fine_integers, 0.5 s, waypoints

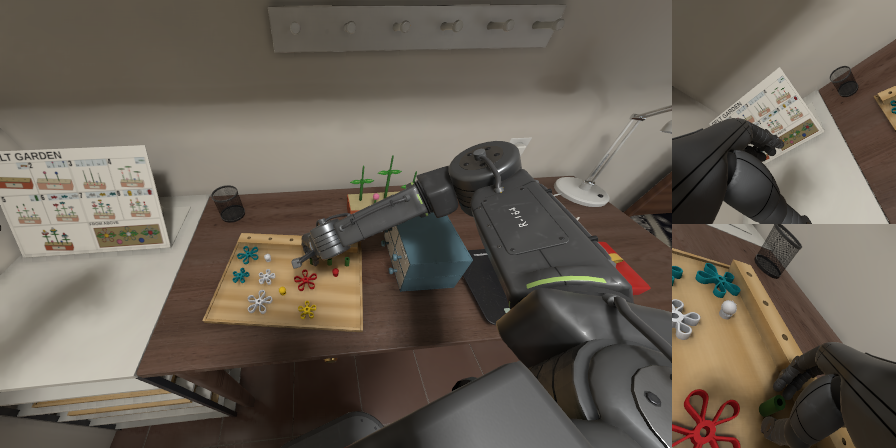R 532 -110 37, 0 0 -100, 99 10 0, 26, tips 13 20 104, 20 59 105, 5 59 105, -8 34 55, -18 33 50. L 459 337 353, 0 0 -100, -100 0 0, 81, tips 13 10 103, 18 -89 104, 3 -90 105, -11 -90 102, -24 -88 86. Base. Head -21 46. Camera 129 -28 593, 65 -25 -72, -35 -93 0
53202,-11026,3683,21058,23280,49,2631,1288,1986,10398,1976,5866,10530,547,5886,10528,-845,3427,5502,-1757,3284,5009,45889,33655,35277,22204,-22186,-9,8060,1261,1035,10330,1774,-8905,10425,335,-8955,10525,-1055,-9012,10210,-2367,-8787,8574,0,0,0,-3628,7997

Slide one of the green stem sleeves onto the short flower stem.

53163,-11030,2671,21230,23133,19,2562,1209,2045,10398,1973,5872,10528,544,5891,10524,-853,3441,5442,-1802,3265,4933,45863,33593,35302,22217,-22188,-4,8060,1261,1036,10330,1774,-8905,10425,335,-8955,10525,-1055,-9012,10210,-2367,-8787,8574,16,2,5,-3626,7997
